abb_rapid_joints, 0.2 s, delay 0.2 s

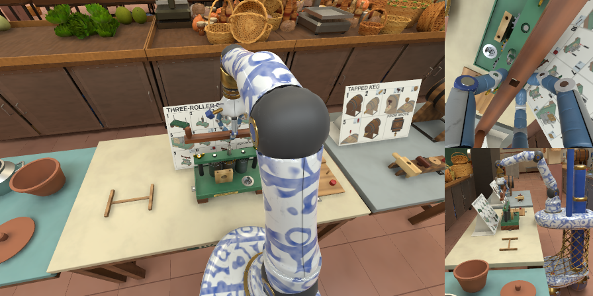R joints -25 18 -21 88 6 78 -1, 499 69 273, -4 0 -100, 100 8 -4, 28, tips 0 -27 147, 15 12 145, -15 13 145. Torso joints 459. Base. Head -5 48. Camera 18 144 722, 67 -6 -74, -9 -100 0
MoveAbsJ [-25.1,17.6,-20.8,87.9,6.5,77.7,-0.8], vmax, fine, tool0;
g_MoveTo 27.6;
Set_thumb [0.0,-26.5,147.2];
Set_index [14.8,12.4,145.1];
Set_middle [-14.8,12.6,144.7];
Set_torso [458.9];
Set_base [0.0,0.0,0.0];
Set_head [-5.1,48.0];

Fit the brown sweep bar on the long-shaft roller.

MoveAbsJ [-24.7,17.7,-21.0,88.7,6.3,77.3,-1.4], vmax, fine, tool0;
g_MoveTo 13.0;
Set_thumb [0.0,-14.0,142.5];
Set_index [9.3,4.7,141.6];
Set_middle [-10.0,5.9,141.7];
